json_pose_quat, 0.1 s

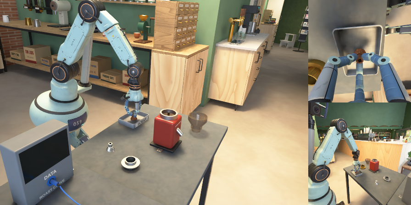R 360 103 45, -1 0 -100, -80 60 0, 12, tips 0 -14 145, 12 7 145, -13 7 146. Base. Camera 1003 -848 626, -44 80 -40, 86 50 5
{"arm": {"position": [0.360, 0.103, 0.045], "rotation": [0.004, 0.450, -0.893, 0.001], "gripper": 0.012, "thumb": [0.000, -0.014, 0.145], "index": [0.012, 0.007, 0.145], "middle": [-0.013, 0.007, 0.146]}, "base": [0.000, 0.000, 0.000]}

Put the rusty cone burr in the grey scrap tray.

{"arm": {"position": [0.360, 0.103, 0.035], "rotation": [0.003, 0.450, -0.893, 0.001], "gripper": 0.009, "thumb": [0.000, 0.007, 0.134], "index": [-0.013, -0.007, 0.126], "middle": [0.014, -0.009, 0.126]}}
